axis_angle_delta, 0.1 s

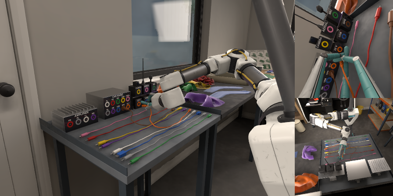R 780 -253 39, 85 -38 -35, -31 17 -94, 33, tips 0 8 196, -31 -17 183, 24 -4 190. Base. Camera 88 522 357, 64 -72 -26, -75 -66 0

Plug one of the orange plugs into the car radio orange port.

position: -1.4 -2.6 0.3; rotation: 0.13 0.12 -0.98 11.7; gripper: 1.7; thumb: 0.0 0.1 -0.1; index: 1.6 0.8 1.0; middle: -0.9 -0.5 0.2
base: 0.0 0.0 0.0
